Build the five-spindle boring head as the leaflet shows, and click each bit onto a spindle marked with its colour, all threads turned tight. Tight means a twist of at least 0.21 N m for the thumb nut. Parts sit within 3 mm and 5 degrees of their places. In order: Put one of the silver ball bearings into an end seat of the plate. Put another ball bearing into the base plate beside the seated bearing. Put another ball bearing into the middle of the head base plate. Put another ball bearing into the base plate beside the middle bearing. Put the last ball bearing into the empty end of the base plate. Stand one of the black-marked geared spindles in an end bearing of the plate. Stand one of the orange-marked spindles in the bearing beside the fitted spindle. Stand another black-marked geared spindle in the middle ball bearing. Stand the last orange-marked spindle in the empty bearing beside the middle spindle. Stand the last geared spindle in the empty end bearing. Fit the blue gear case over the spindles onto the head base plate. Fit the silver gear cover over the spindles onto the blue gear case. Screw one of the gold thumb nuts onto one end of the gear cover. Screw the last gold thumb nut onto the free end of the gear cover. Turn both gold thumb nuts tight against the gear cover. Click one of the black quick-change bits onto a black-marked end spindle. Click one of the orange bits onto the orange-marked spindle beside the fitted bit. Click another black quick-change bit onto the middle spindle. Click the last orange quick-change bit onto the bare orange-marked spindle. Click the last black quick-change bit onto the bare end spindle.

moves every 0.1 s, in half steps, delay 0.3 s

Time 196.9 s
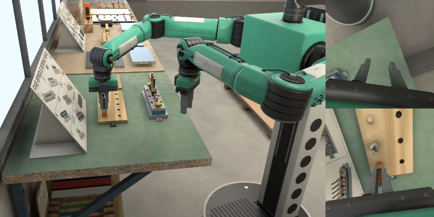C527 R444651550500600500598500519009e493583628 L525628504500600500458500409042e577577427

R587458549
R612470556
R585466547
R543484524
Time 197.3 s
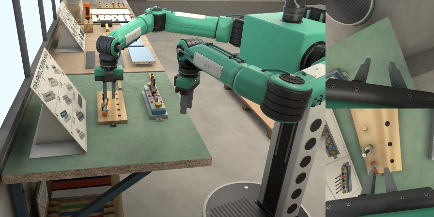C527 R450639554498600499598502519010e495577638 L525629503501600500459500409042e578577427

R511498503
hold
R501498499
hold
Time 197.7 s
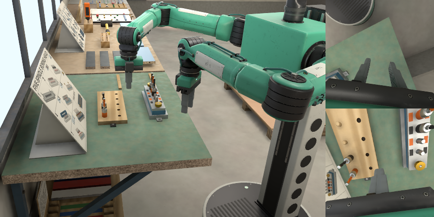C527 R468634564499600500598501519000e500575651 L526628504500600500458500409042e578577427

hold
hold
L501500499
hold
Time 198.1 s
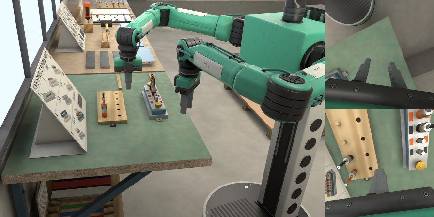C527 R468634564500600500598500519000e500575651 L525628504500600500458500409042e577577427

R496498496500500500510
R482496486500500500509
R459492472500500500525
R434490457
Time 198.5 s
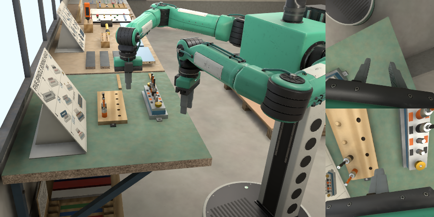C527 R468635564500600500598500519000e500575651 L525628504500600500458500409042e577577427

R422492449501500501517
R423496450500500503500
R438504461
R464518478
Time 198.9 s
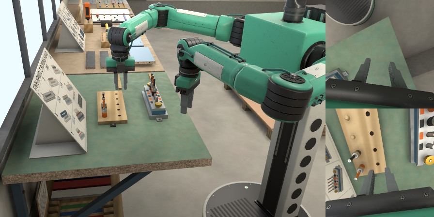C527 R458633558501600500598499519025e497575642 L525628504500600500458500409042e577577427

R486520491
R497510500
hold
hold
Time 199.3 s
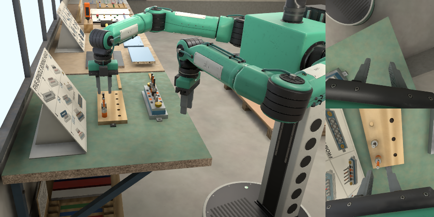C527 R445635550500600500598500519030e494577629 L525628503500600500458500409042e577577427

hold
R503514500
R503534500
R503552500
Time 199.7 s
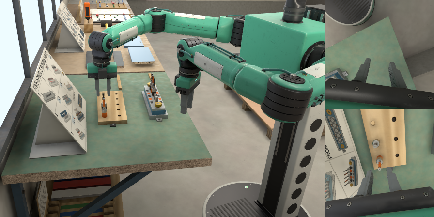C527 R444637550500600500598500519030e494577629 L525628504500600500458500409042e577577427

R503560500e498522489
R503548500e496520487
R503530500e498518491
R503514500
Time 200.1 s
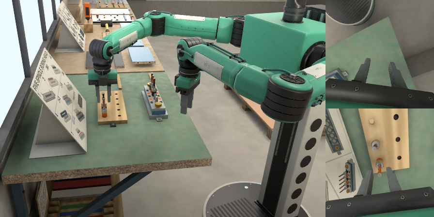C527 R444646550500600500598500519030e493581629 L525628504500600500458500409042e577577427

hold
hold
R503496500500500500470
hold
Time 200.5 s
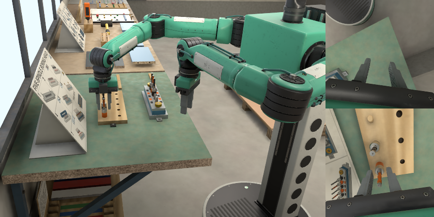C527 R444652550500600500598500519030e493583628 L525628504500600500458500409042e577577427

hold
hold
R503490500
R503474500
R514458506
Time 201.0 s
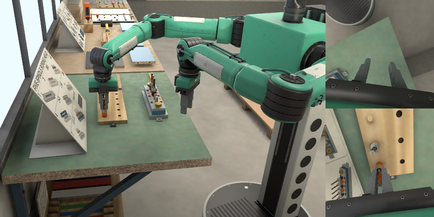C527 R444652550500600500598500519009e493583628 L525628504500600500458500409042e577577427

R536448519
R559448533
R577452544
R587460549
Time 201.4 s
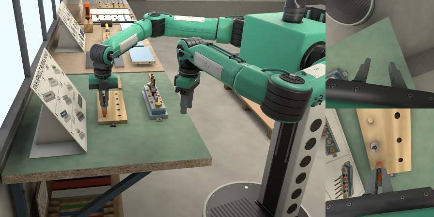C527 R445647550500600500598500519009e493581629 L525628503500600500458500409042e577577427

R589464552
R589466552e526484568
R591466550e528484564
R592468552e529490560
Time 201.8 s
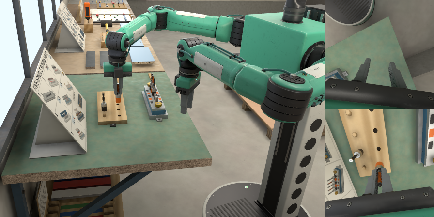C527 R460637559499600500598501519009e497577644 L525628504500600500458500409042e577577427

R592472552e532492560
R587478549
R576488542
R554502530
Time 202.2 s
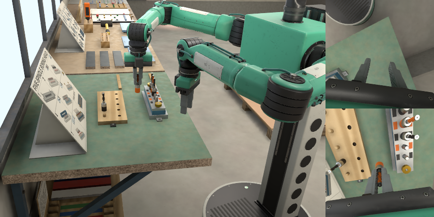C527 R480630570499600500598501519009e504574660 L525628504500600500458500409042e577577427

R528518513
R510522502
hold
hold
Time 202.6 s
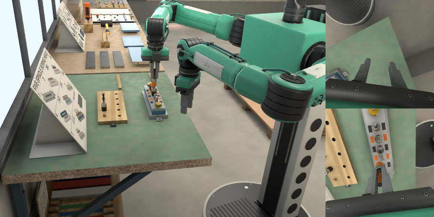C527 R495628579499600500598501519009e510574671 L525628504500600500458500409042e577577427

hold
R504512499
R504528499
R501528499
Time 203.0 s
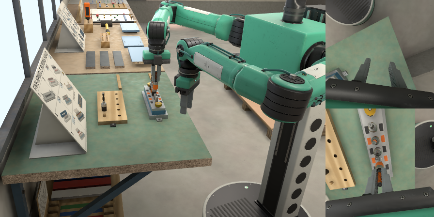C527 R496632580500600500598500519009e511575671 L525629504500600500458500409042e577577427

R501524499
R504524499
R504526499
R503526500
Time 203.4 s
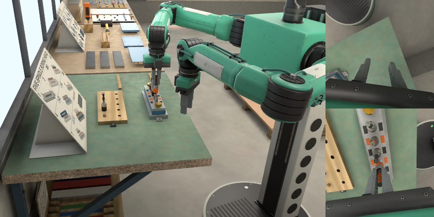C527 R496636580500600500598500519009e510577671 L525628504500600500458500409042e577577427

R501524499
R501522499e496502496
R503528500
R503526500
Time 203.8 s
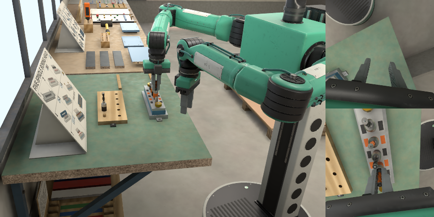C527 R496643580500600500598500519009e510579671 L525628504500600500458500409042e577577427

hold
R503518500
R503510500
R503502500
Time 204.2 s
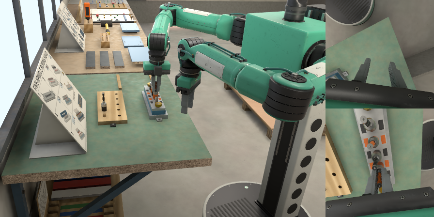C527 R496643579499600500598501519009e510579670 L526628504500600500458500409042e577577427

R503494500
hold
hold
R506494500
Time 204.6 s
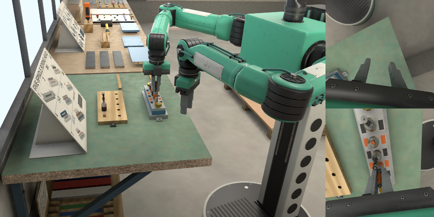C527 R496643579500600500598500519009e510579670 L525629504500600500458500409042e577577427

hold
R503494500500500500514
hold
hold
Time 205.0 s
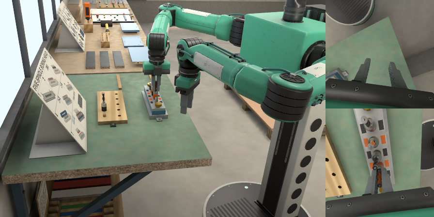C527 R496643579500600500598501519009e510579671 L525628504500600500458500409042e577577427

hold
R501496499
R501480499
R501458499
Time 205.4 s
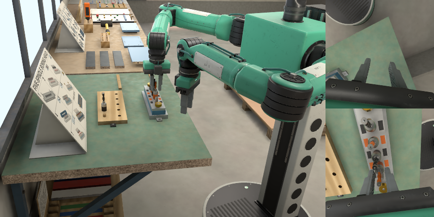C527 R496642580499600500598501519023e510579671 L525628504500600500458500409042e577577427

R501432499
R493412495
R471422488e491470481
R443446481501500499504e483474469
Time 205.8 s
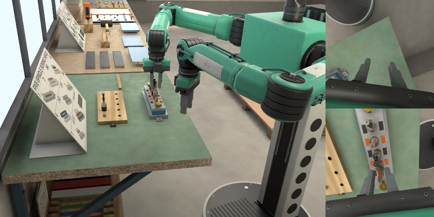C527 R496638579500600500598500519023e510578671 L525628504500600500458500409042e577577427

R418476474e474490456
R404502468e469500447
R401518468e469502444
R400524469500500503503e471508443
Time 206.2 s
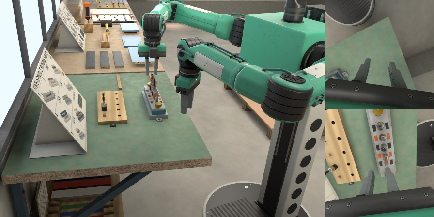C527 R487622577500600500598500519027e507571665 L525628504500600500458500409042e577577427

R400526469e470512436
R403530469e470512430
R405534469
R414538473
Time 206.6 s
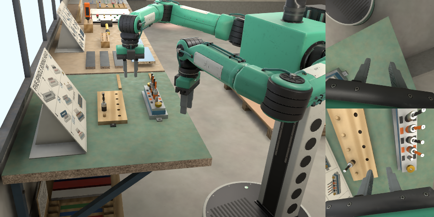C527 R467625571501600500598499519030e502572656 L525628504500600500458500409042e577577427

R440538481
R472532490
R492518497
hold
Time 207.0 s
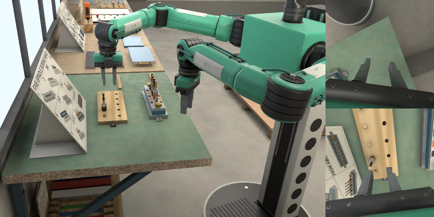C527 R446632564501600500598499519030e497575642 L525628504500600500458500409042e577577427

R503500500
hold
hold
hold
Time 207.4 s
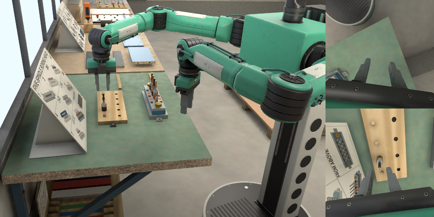C527 R442637563500600500598500519030e496577639 L525628504500600500458500409042e577577427

R503514500
R503534500
R503550500
R501556499
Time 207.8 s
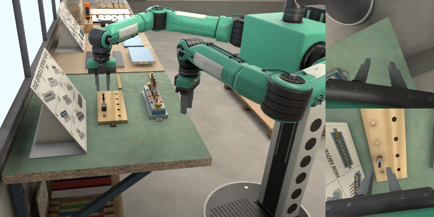C527 R442637563500600500598500519030e496577639 L525628504500600500458500409042e577577427

R503548500
R503530500
R503512500
hold
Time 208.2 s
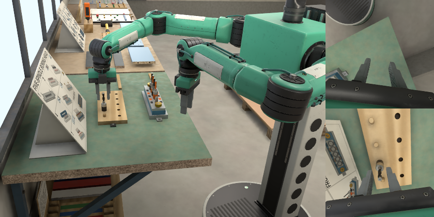C527 R441649563500600500598500519030e495582639 L525628504500600500458500409042e577577427

hold
R504498499500500500470
hold
hold
hold
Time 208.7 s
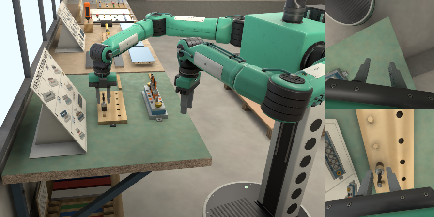C527 R441652563500600500598500519030e495584638 L525628504500600500458500409042e577577427

R501494499
R501482499
R506466500
R525454504
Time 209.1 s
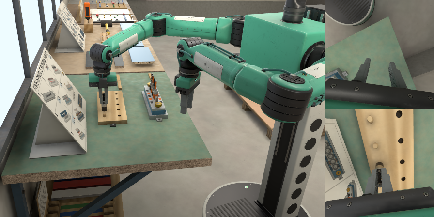C527 R442652563500600500598500519009e495584638 L525628504500600500458500409042e577577427

R549446507e508474527
R573450513e512470538
R588454515e516478545
R597460515e516486542
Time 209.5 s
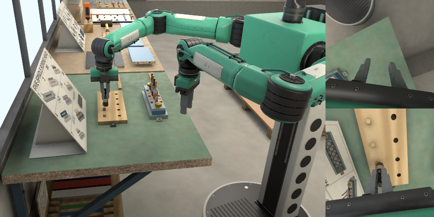C527 R445645564500600500598500519009e496581640 L525628504500600500458500409042e577577427

R598464514 L501498499
R598466514
R601468514
R601468514
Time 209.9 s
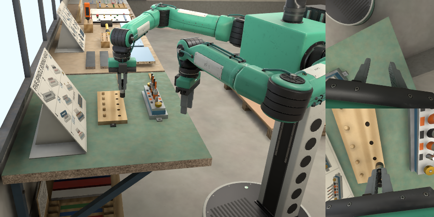C527 R464636567499600500598501519009e500576651 L525628504500600500458500409042e577577427

R598472514
R587482513e512490519
R572494511e509492516
R542512505
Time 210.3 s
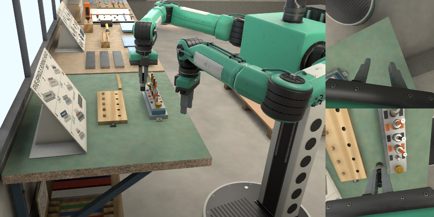C527 R488628570499600500598501519009e505574662 L525628504500600500458500409042e577577427

R517524501
R504518499
hold
hold
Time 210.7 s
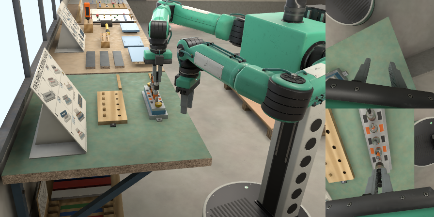C527 R498630572499600500598501519009e506573664 L525628504500600500458500409042e577577427

hold
R503512497
R503526497
R501528499
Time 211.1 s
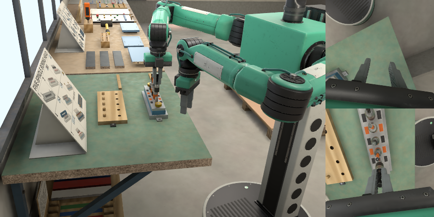C527 R498632572500600500598500519009e506574664 L525628504500600500458500409042e577577427

R503522500
R504522499
R504526499
R503528500
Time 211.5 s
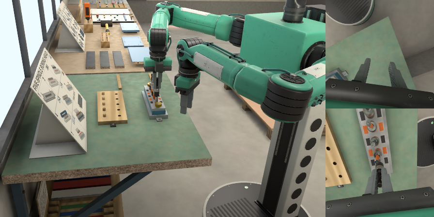C527 R498637572500600500598500519009e506576664 L525628504500600500458500409042e577577427

R501524499
R501522499
R503524500
R503524500
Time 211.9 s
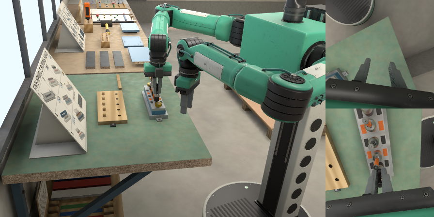C527 R498643572500600500598500519009e505579663 L525628504500600500458500409042e577577427

hold
R503516500
R503508500
R503500500
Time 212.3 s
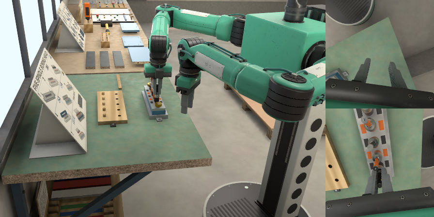C527 R498643572499600500598501519009e505579663 L525628504500600500458500409042e577577427

R503492500e500490500
hold
hold
hold
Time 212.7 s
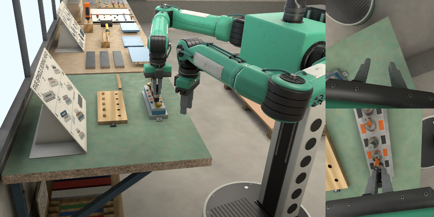C527 R498643572500600500598500519009e505579663 L525629503500600500458500409042e577577427

hold
R503494500500500500514
hold
hold
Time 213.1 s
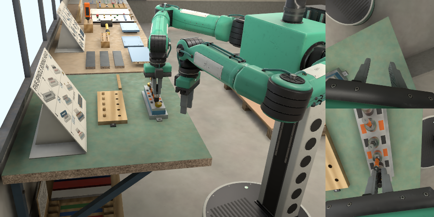C527 R498643572500600500598500519009e506578663 L525628504500600500458500409042e577577427

hold
R501496499
R503480497
R503462500
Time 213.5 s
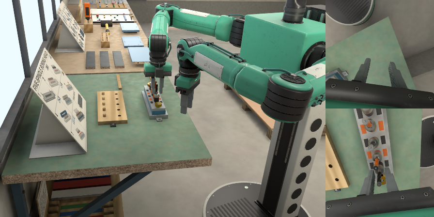C527 R498642572500600500598500519023e506578664 L525628504500600500458500409042e577577427

R501440501
R500426508
R486434529
R471454555
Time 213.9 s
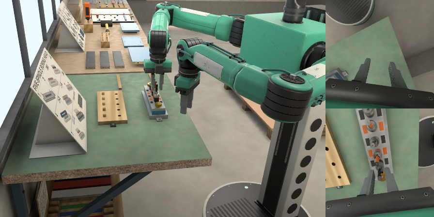C527 R498637572500600500598500519023e506577664 L525628504500600500458500409042e577577427

R459474577e539500559
R454486589e544504558
R452490591
R452490591
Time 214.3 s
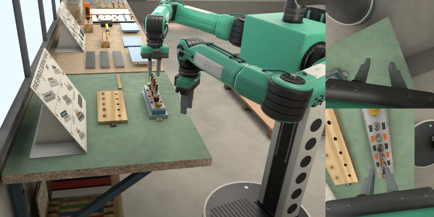C527 R493625580500600500598500519023e510573670 L525628503500600500458500409042e577577427

R452490591
R454492589
R454496589
R453498588
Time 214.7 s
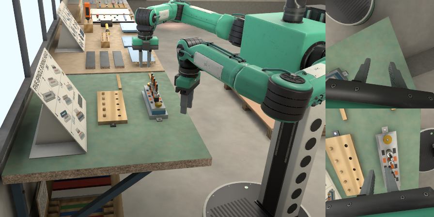C527 R482623601500600499598500519023e521576683 L525628504500600500458500409042e577577427

R454506584
R462516574
R478524547
R490526519
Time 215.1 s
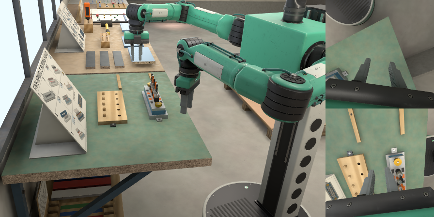C527 R471622621500600499598500519023e529579692 L525628504500600500458500409042e578577427

R500516503
hold
hold
R503498500
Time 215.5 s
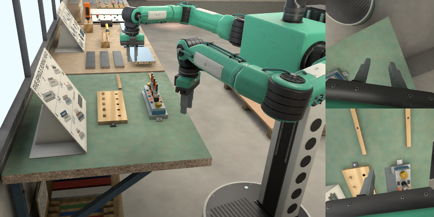C527 R466628630500600500598500519023e533581694 L525628504500600500458500409042e578577427

hold
hold
hold
hold
hold
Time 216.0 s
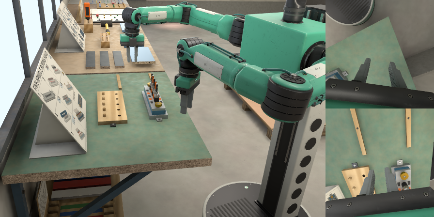C527 R466628630500600500598500519023e533581695 L525628504500600500458500409042e578577427

hold
hold
hold
hold
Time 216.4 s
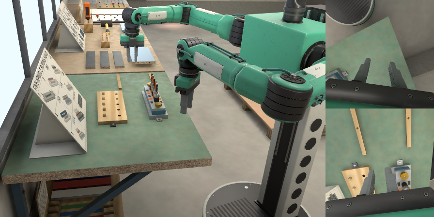C527 R466628630500600500598500519023e533581695 L525628504500600500458500409042e578577427

hold
hold
hold
hold
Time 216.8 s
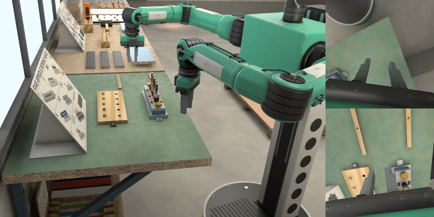C527 R466628630500600500598500519023e533581695 L525628504500600500458500409042e578577427

done
